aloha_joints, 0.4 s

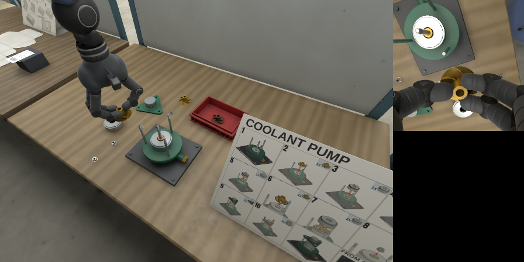R joints 27 130 -63 128 -46 11 17, 267 -735 196, 1 0 -100, 7 100 0, 8, tips 0 -18 158, 15 12 160, -15 13 160. Torso joints 744. Base. Camera -190 -650 590, 50 -40 -77, -65 -76 -2
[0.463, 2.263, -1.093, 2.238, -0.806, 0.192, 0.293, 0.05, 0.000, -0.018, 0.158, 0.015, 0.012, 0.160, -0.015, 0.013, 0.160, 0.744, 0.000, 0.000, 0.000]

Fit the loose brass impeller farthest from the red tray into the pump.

[0.505, 2.327, -1.270, 2.162, -0.728, 0.236, 0.126, 0.00, 0.000, -0.014, 0.157, 0.015, 0.009, 0.158, -0.015, 0.009, 0.158, 0.744, 0.000, 0.000, 0.000]
